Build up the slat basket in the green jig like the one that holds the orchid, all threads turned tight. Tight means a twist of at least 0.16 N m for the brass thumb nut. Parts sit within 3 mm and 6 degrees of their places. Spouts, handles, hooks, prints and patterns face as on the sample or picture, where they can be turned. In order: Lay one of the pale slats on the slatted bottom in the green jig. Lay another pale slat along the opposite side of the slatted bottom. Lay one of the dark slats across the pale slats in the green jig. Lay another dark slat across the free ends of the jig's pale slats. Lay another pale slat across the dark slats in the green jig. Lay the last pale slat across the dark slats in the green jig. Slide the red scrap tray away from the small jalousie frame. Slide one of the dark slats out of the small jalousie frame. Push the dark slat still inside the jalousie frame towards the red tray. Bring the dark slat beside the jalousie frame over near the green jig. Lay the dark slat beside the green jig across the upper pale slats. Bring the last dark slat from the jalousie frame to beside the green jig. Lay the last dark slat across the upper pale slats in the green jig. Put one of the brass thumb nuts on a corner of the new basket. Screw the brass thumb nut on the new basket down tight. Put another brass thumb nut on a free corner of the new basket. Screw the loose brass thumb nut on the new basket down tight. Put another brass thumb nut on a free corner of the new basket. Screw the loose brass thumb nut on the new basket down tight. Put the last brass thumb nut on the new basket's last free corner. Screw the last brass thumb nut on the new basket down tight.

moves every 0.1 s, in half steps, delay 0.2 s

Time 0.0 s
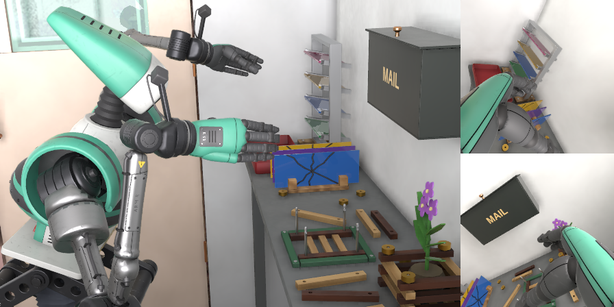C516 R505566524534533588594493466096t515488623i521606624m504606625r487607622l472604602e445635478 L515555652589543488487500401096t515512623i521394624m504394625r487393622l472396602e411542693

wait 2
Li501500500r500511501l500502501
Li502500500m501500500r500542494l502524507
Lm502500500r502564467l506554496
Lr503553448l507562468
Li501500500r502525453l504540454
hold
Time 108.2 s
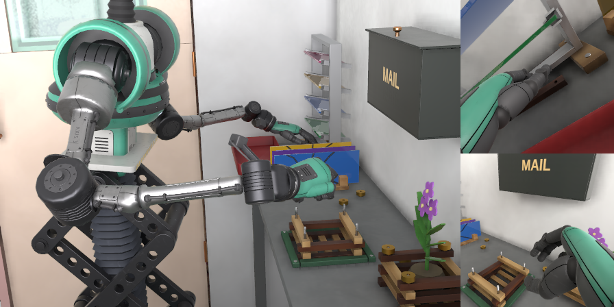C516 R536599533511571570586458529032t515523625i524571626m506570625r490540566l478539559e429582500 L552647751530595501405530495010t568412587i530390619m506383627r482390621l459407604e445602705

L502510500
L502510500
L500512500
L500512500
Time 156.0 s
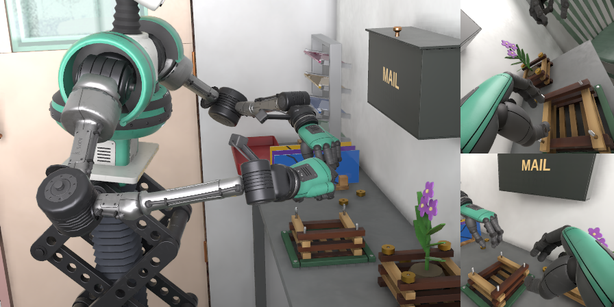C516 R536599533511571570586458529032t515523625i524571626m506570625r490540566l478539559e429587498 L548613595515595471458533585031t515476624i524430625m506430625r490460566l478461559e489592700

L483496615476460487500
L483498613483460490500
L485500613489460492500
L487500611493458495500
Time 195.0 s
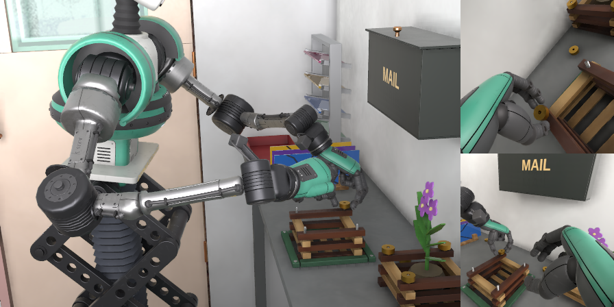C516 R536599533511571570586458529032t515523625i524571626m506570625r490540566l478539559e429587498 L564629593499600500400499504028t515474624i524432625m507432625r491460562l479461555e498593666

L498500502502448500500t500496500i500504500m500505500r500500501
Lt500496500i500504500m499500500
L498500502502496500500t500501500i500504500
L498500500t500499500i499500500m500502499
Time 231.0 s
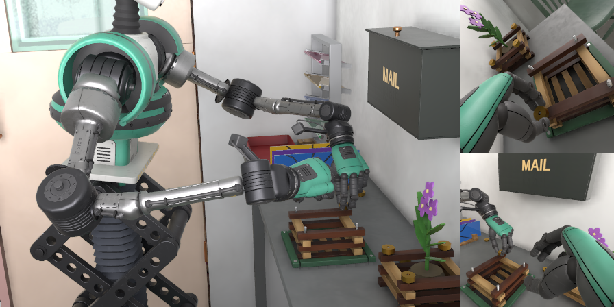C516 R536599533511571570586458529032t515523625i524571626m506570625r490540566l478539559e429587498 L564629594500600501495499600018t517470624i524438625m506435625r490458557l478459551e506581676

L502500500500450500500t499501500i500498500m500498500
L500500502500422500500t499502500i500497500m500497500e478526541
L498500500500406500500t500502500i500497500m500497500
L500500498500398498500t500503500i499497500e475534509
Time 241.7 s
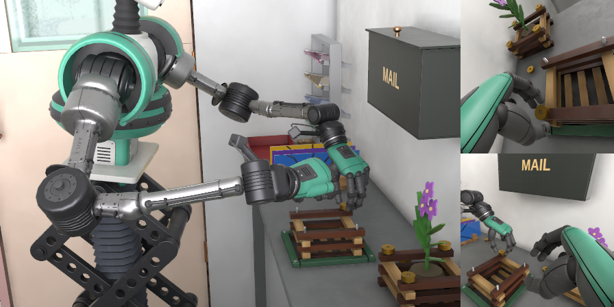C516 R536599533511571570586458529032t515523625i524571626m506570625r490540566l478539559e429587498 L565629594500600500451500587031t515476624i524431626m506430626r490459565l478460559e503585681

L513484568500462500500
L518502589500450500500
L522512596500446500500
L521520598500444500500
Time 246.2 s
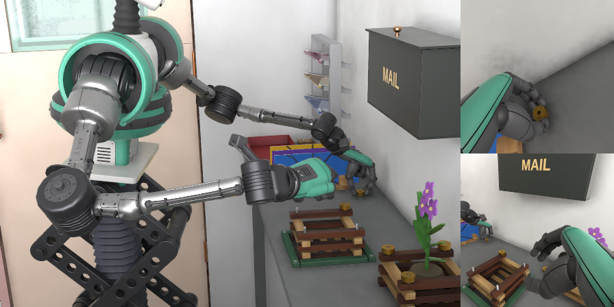C516 R536599533511571570586458529032t515523625i524571626m506570625r490540566l478539559e429587498 L585645659500600501403501477018t516471624i524438626m506437625r490459558l478459552e489590702

L432452436500506502500r499499499
L432466418502508502500r499499499
L436476407502508502500e507512475
L438480405500508502500e510512467
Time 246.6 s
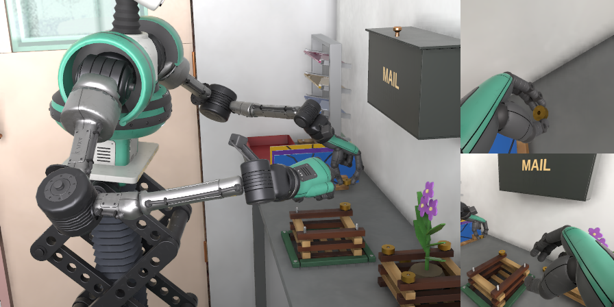C516 R536599533511571570586458529032t515523625i524571626m506570625r490540566l478539559e429587498 L572634649501600500402501481018t515470624i524438626m506436626r490458557l478459551e487592704

L440480405500508500500e512514459
L438482405500508500500e512516453
L438480405500508502500
L438480407500508502500
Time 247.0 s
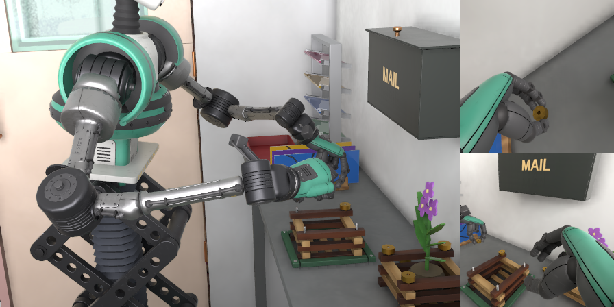C516 R536599533511571570586458529032t515523625i524571626m506570625r490540566l478539559e429587498 L557630626501600501401501487018t515470624i524438626m506436626r490458556l478459551e489595696

L438482407500506500500
L440482407500506500500t502492498m500505498
L441482409500508500500e511506433
L447486416500508502500e510502437
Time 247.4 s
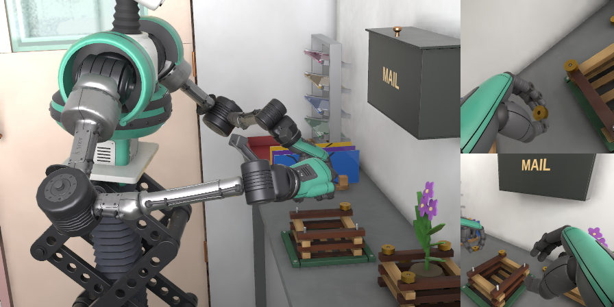C516 R536599533511571570586458529032t515523625i524571626m506570625r490540566l478539559e429587498 L546627609501600501400501492018t515470624i524438626m506436626r490458556l478459551e491598683

L460496438500506502500
L473504460
L486504482
hold
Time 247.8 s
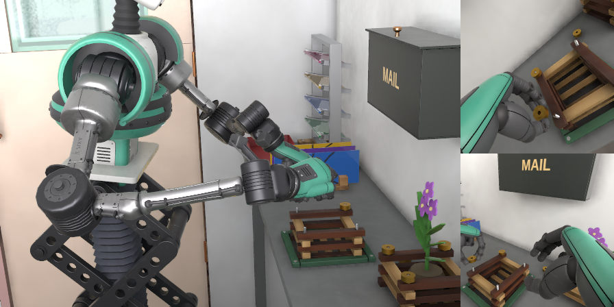C516 R536599533511571570586458529032t515523625i524571626m506570625r490540566l478539559e429587498 L535625592500600501400500496018t516471624i524438626m507437625r490458556l478459551e492599672

L500500500
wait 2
L502502500
L504508501
L504510501
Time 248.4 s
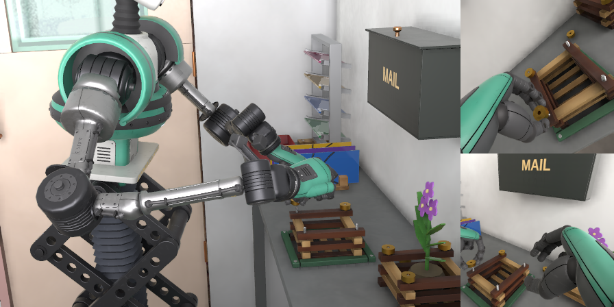C516 R536599533511571570586458529032t515523625i524571626m506570625r490540566l478539559e429587498 L535625592500600501400500496018t516471624i524438626m507437625r490458556l478459551e492599671

L502510500498500500500
L500510500
L500510500
L500510500
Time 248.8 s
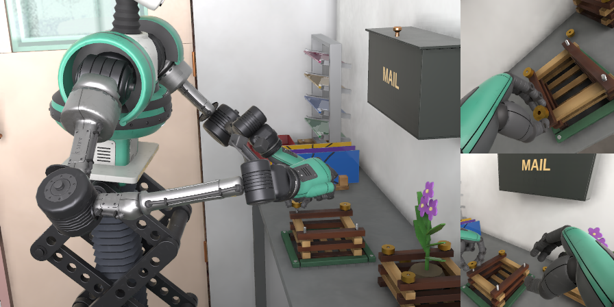C516 R536599533511571570586458529032t515523625i524571626m506570625r490540566l478539559e429587498 L536628591500600500400500496018t516471624i524438626m507437625r490458556l478459551e491600672

L500510500
Lt499492498
L500500500
hold
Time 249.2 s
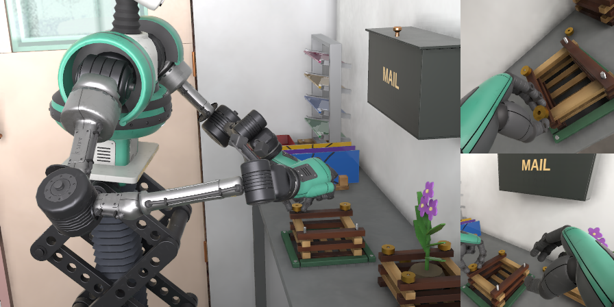C516 R536599533511571570586458529032t515523625i524571626m506570625r490540566l478539559e429587498 L536629591500600500400500496018t516471624i524438626m507437625r490458556l478459551e491600672

hold
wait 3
L500500500502534500500
L500500500502568500500t500490497i499505498
L500500502502592500500t501489497
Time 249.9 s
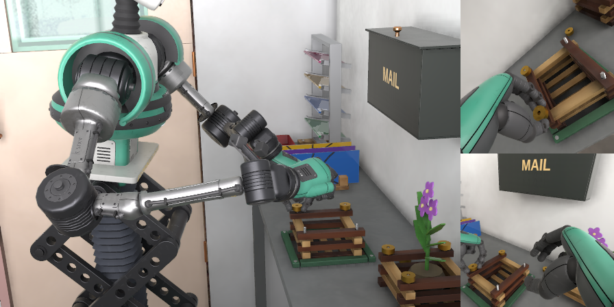C516 R536599533511571570586458529032t515523625i524571626m506570625r490540566l478539559e429587498 L536629591500600501400500505018t515471624i524438626m507437625r490458556l478459551e491599674

L500500502500604500500e518462579
L500500502500610500500r500499499
L500500502498610502500
L502500502498610502500
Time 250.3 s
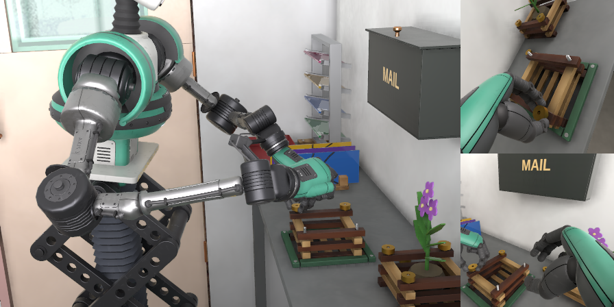C516 R536599533511571570586458529032t515523625i524571626m506570625r490540566l478539559e429587498 L536629591501600502429499570018t516470624i524438625m507437625r490458556l478459551e495592689

L502500500498610502500
L502500500500610502500
L502500500500610502500
L502500498500612502500
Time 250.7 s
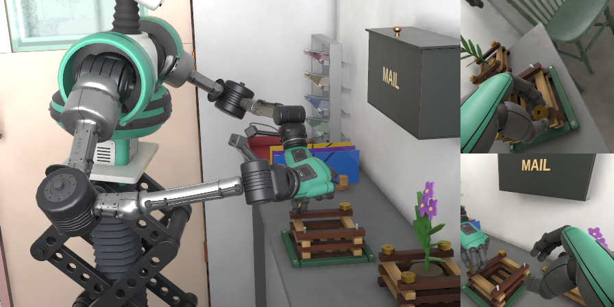C516 R536599533511571570586458529032t515523625i524571626m506570625r490540566l478539559e429587498 L536629591501600502510498599018t516470624i524438625m507437625r490457556l478459551e501584689

L502500498500610502500
L500498498500600502500
L500498498500582502500t499492498i499504499m500504499
L500498498500552500500t500497500i500501500m500501500
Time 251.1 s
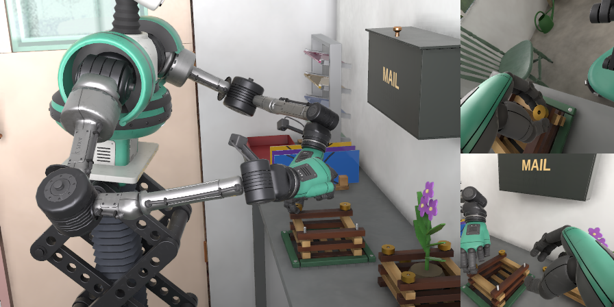C516 R536599533511571570586458529032t515523625i524571626m506570625r490540566l478539559e429587498 L536629591501600501570499571018t517470624i524438625m507437625r490457556l478459551e507579673

L498496498500518500500t500501500i500499500m500499500
L498496500500476500500t500501500i500499500m500499500
L498498500500440500500t499502500i500498500m500498500
L500498502500418500500t500502500i500498500m500497500
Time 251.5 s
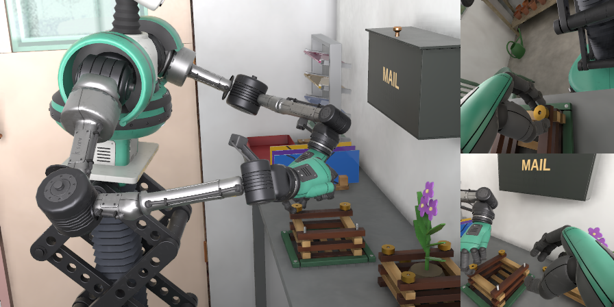C516 R536599533511571570586458529032t515523625i524571626m506570625r490540566l478539559e429587498 L536629591500600501576499565021t517472625i525436626m507435626r490457556l478459551e508578668

L500498502500406500500t500503500i500496500m500497500e477520584
L500498500498402500500
L498500500498402500500m500498500r500501501l500501501
L498500500500402500500t499501500r500501502l500501504
